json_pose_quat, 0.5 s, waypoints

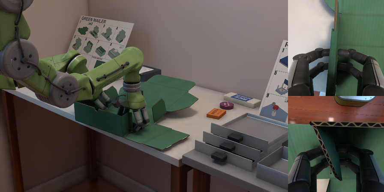R 513 -172 786, 0 0 -100, -10 100 0, 0, tips 18 -7 129, 18 5 129, -18 5 129, -18 -5 129. L 561 58 795, 52 10 -85, 10 -99 -5, 6, tips 18 10 128, 18 -12 128, -18 -13 129, -18 10 128. Base. Camera -405 -1137 1373, 67 66 -33, 70 -71 -1
{"right": {"position": [0.513, -0.172, 0.786], "rotation": [0.000, -0.049, 0.999, 0.002], "gripper": 0.000, "thumb": [0.018, -0.007, 0.129], "index": [0.018, 0.005, 0.129], "middle": [-0.018, 0.005, 0.129], "ring": [-0.018, -0.005, 0.129]}, "left": {"position": [0.561, 0.058, 0.795], "rotation": [0.039, -0.960, -0.043, -0.275], "gripper": 0.006, "thumb": [0.018, 0.010, 0.128], "index": [0.018, -0.012, 0.128], "middle": [-0.018, -0.013, 0.129], "ring": [-0.018, 0.010, 0.128]}, "base": [0.000, 0.000, 0.000]}

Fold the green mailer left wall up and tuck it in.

{"right": {"position": [0.515, -0.171, 0.785], "rotation": [-0.001, -0.048, 0.999, 0.001], "gripper": 0.001, "thumb": [0.018, 0.009, 0.116], "index": [0.016, -0.021, 0.106], "middle": [-0.018, -0.021, 0.107], "ring": [-0.018, 0.021, 0.107]}, "left": {"position": [0.556, 0.057, 0.828], "rotation": [0.008, -0.967, -0.025, -0.255], "gripper": 0.019, "thumb": [0.018, 0.019, 0.128], "index": [0.018, -0.020, 0.128], "middle": [-0.018, -0.020, 0.129], "ring": [-0.018, 0.017, 0.128]}}
